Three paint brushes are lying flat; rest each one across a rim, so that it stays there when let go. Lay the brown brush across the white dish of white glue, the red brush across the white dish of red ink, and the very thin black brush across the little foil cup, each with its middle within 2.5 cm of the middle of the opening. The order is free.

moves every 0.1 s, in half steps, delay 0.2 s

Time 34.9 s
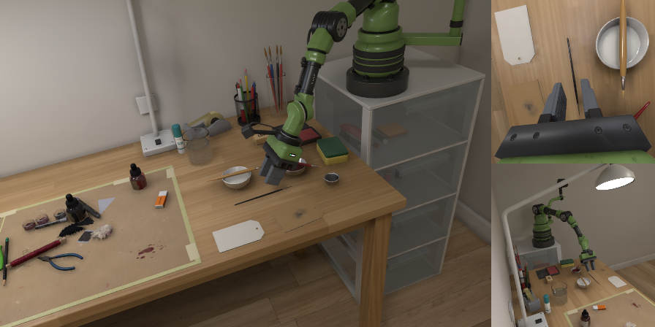C534 R498640441451586483466499594027

R490546496
R494544498
R497534500
R500522500
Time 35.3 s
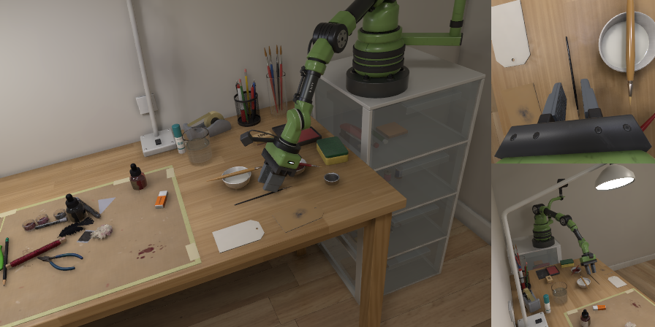C534 R497646441451586483467499594027

hold
hold
hold
hold
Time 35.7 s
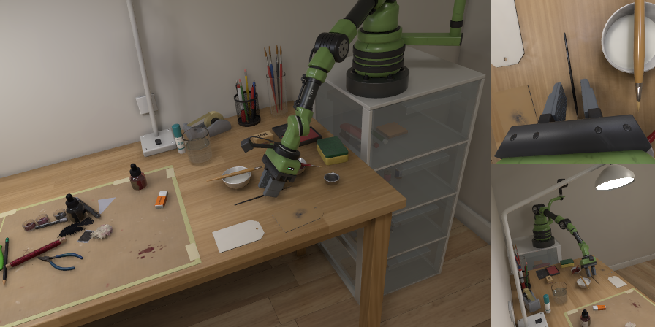C534 R497649441452586483466499594026

R500502500500500500474
hold
hold
hold
hold
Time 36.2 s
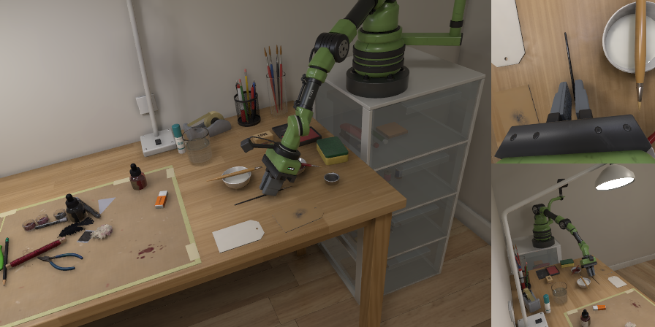C534 R497649441452586483466500594004

R506490502500504500500
R516478503500506500500
R539472505500514500500
R563474508500520500500
R594480514500530500500
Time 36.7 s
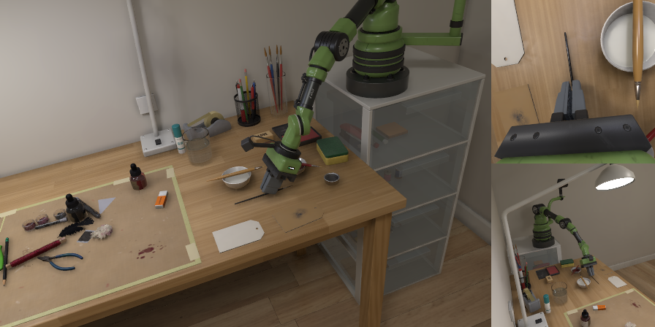C534 R497648441451586484468500595003

R622484520500538500500
R642486521499544499500
R652488525500546500500
R649490525500546500500
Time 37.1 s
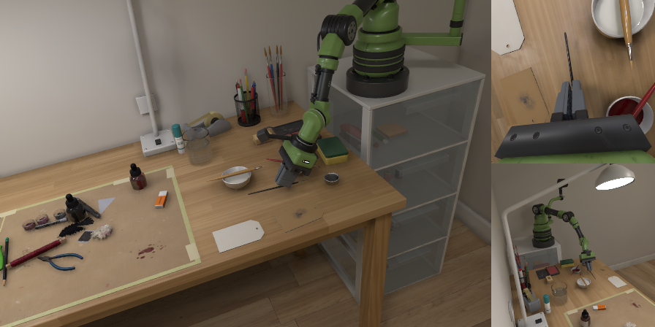C534 R509645442450586490480499598003

R640494526500544500500
R610502520500534500500
R573514514500524500500
R539518508
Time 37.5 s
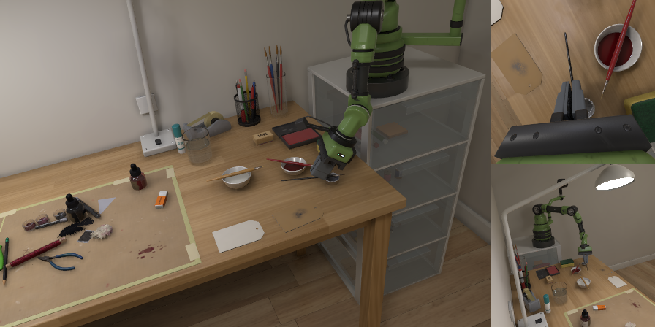C534 R532643446448586502504500600003

hold
hold
R501502501
hold
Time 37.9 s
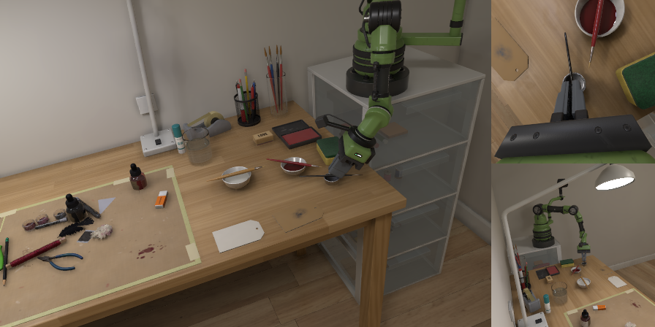C534 R541645447449586507514500599003

hold
R500500500500500500513
hold
hold
hold
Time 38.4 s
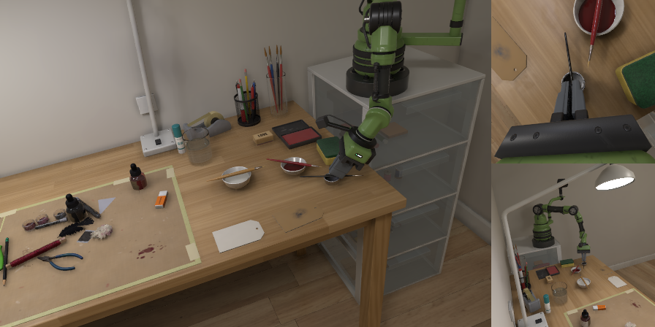C534 R541645447449586507514500599003

hold
R500488500
R500472500
R500448500
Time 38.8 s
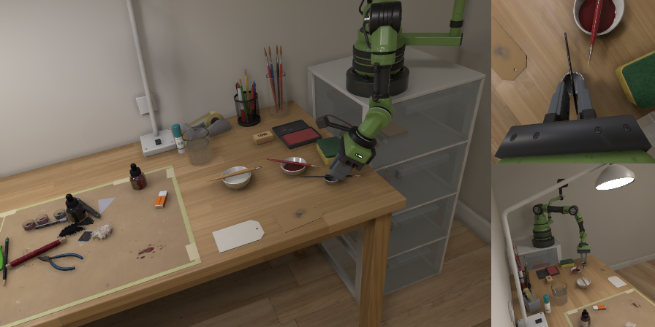C534 R541645447449586507514500599016

R500428500
R500424500
R500434500
R500456500
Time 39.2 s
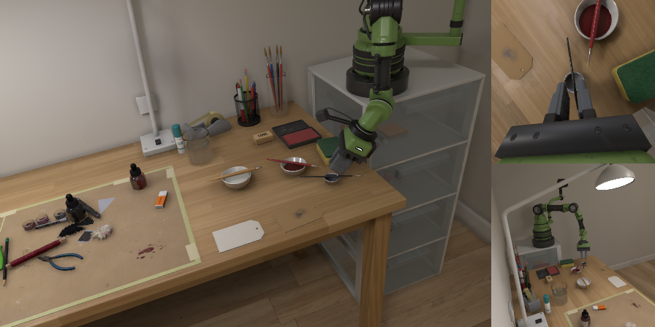C534 R541639447449586507514500599016

hold
hold
hold
hold
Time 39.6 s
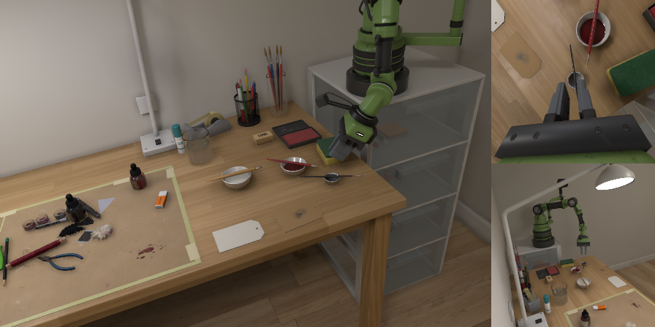C534 R541631447449586507514500599016

R500486503500500497540
R503470505500500497540
R505450510500500494540
R508438512499500492540
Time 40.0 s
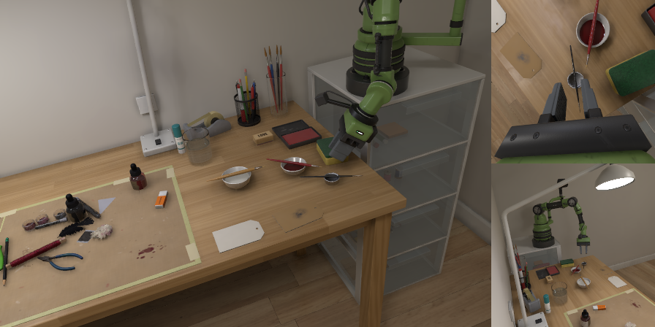C534 R541630447449586507514500599037

R506440511499500492528
R505450510
R503470505
hold
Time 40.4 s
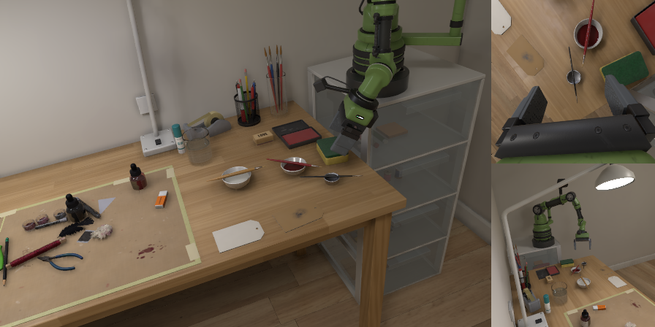C534 R542621449453588507514500599094

hold
hold
hold
hold
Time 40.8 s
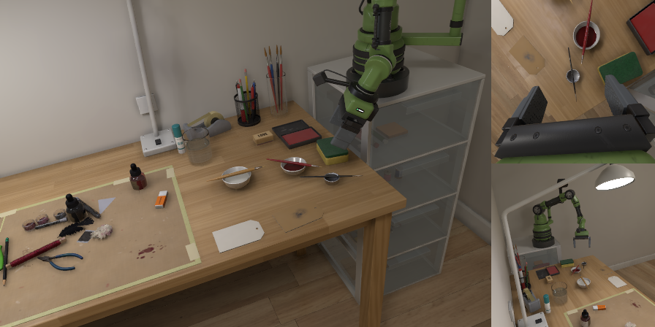C534 R543618450453588507514500599094

hold
hold
hold
hold
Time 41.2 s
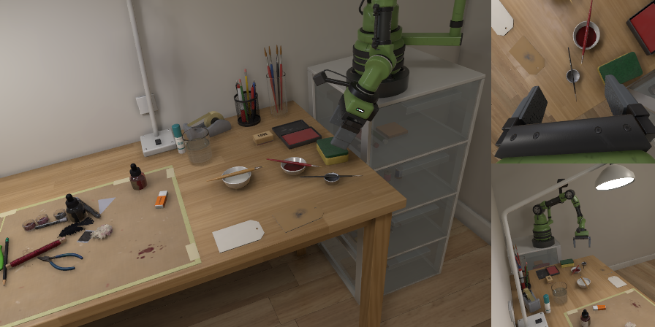C534 R543618450453588507514500599094

hold
hold
hold
hold
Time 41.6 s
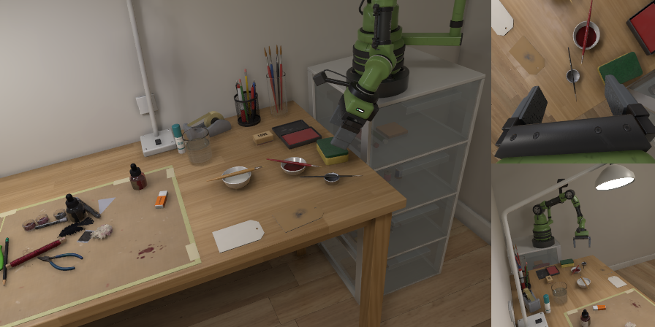C534 R543618450453588507514500599094

done
